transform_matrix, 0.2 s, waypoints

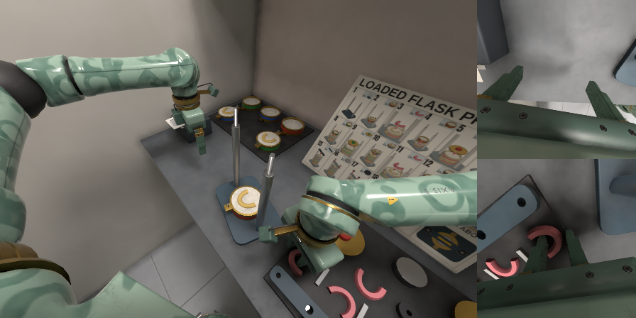R 335 -40 21, -1 -1 -100, 71 70 -1, 30. L 512 324 98, 0 1 -100, -61 -79 -1, 102. Base. Camera 165 32 455, 64 27 -72, 39 -92 0
right matrix: -0.700 0.714 -0.006 0.335 0.714 0.700 -0.006 -0.040 0.000 -0.009 -1.000 0.021; gripper: 0.030
left matrix: 0.790 -0.613 0.003 0.512 -0.613 -0.790 0.008 0.324 -0.003 -0.008 -1.000 0.098; gripper: 0.102
base: 0.000 0.000 0.000

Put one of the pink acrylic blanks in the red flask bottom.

right matrix: -0.701 0.713 0.000 0.335 0.713 0.701 -0.008 -0.040 -0.006 -0.006 -1.000 0.021
